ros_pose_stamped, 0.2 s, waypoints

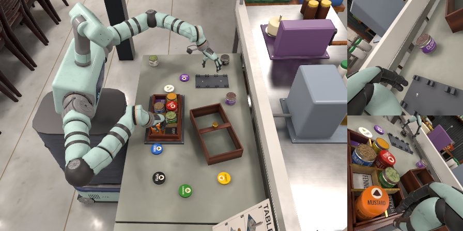R 423 -206 897, 0 0 -100, 80 60 0, 5, tips 13 32 105, 20 51 106, 5 48 105. L 670 208 888, 0 0 -100, -91 41 0, 68, tips 13 1 105, 20 -80 106, 6 -79 105. Base. Camera 565 -943 1873, -6 64 -77, 100 4 -5
right_pose: {position: {x: 0.4231, y: -0.2060, z: 0.8974}, orientation: {x: 0.447, y: 0.895, z: 0.000, w: 0.001}}
right_gripper: {position: 0.0047}
right_thumb: {thumb_x: 0.0126, thumb_y: 0.0323, thumb_z: 0.1047}
right_index: {index_x: 0.0200, index_y: 0.0509, index_z: 0.1056}
right_middle: {middle_x: 0.0050, middle_y: 0.0483, middle_z: 0.1053}
left_pose: {position: {x: 0.6697, y: 0.2075, z: 0.8884}, orientation: {x: 0.544, y: -0.839, z: 0.001, w: 0.002}}
left_gripper: {position: 0.0679}
left_thumb: {thumb_x: 0.0125, thumb_y: 0.0010, thumb_z: 0.1045}
left_index: {index_x: 0.0202, index_y: -0.0795, index_z: 0.1057}
left_middle: {middle_x: 0.0057, middle_y: -0.0795, middle_z: 0.1053}
base: {forward: 0.0000, left: 0.0000, turn_left: 0.000}

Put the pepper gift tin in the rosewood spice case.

right_pose: {position: {x: 0.4239, y: -0.2060, z: 0.8969}, orientation: {x: 0.447, y: 0.895, z: 0.000, w: 0.001}}
right_gripper: {position: 0.0006}
right_thumb: {thumb_x: 0.0126, thumb_y: 0.0368, thumb_z: 0.1047}
right_index: {index_x: 0.0200, index_y: 0.0455, index_z: 0.1056}
right_middle: {middle_x: 0.0050, middle_y: 0.0434, middle_z: 0.1052}
left_pose: {position: {x: 0.6704, y: 0.2072, z: 0.8876}, orientation: {x: 0.544, y: -0.839, z: 0.001, w: 0.002}}
left_thumb: {thumb_x: 0.0126, thumb_y: 0.0009, thumb_z: 0.1045}
left_index: {index_x: 0.0202, index_y: -0.0793, index_z: 0.1057}
left_middle: {middle_x: 0.0057, middle_y: -0.0794, middle_z: 0.1054}
